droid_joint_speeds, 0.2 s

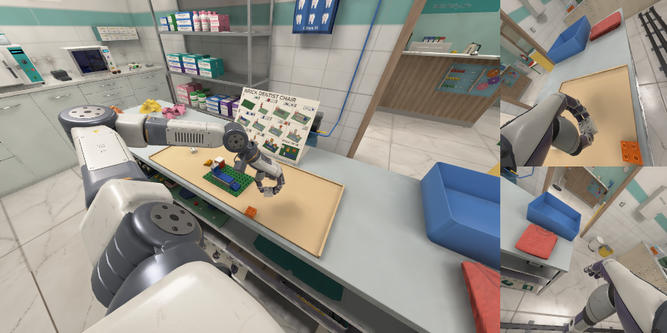R joints -50 79 98 115 94 -100 15, 350 -486 308, 0 0 -100, 100 0 0, 96, tips 15 -12 123, 21 106 124, 4 106 125, -13 107 122, -28 104 102. L joints 46 100 -53 127 100 -44 -14, 403 346 87, 0 -1 -100, -78 63 0, 26, tips 14 -27 124, 23 -67 125, 6 -68 125, -11 -43 56, -22 -41 51. Torso joints 655. Base. Head 52 39. Camera 103 67 518, 48 61 -63, 78 -62 0

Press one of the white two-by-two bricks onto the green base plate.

[0.00, -0.01, 0.00, 0.01, 0.00, 0.00, 0.00, 0.00, 0.000, 0.000, 0.000, 0.000, 0.000, 0.000, 0.000, 0.000, 0.000, 0.000, 0.000, 0.000, 0.000, 0.000, 0.000, 0.12, 0.40, -0.38, -0.12, -0.40, 0.38, 0.83, 0.89, 0.000, 0.000, 0.000, 0.000, 0.000, 0.000, 0.000, 0.000, 0.000, 0.000, 0.000, 0.000, 0.000, 0.000, 0.000, 0.003, 0.000, 0.000, 0.00, 0.00, 0.00]
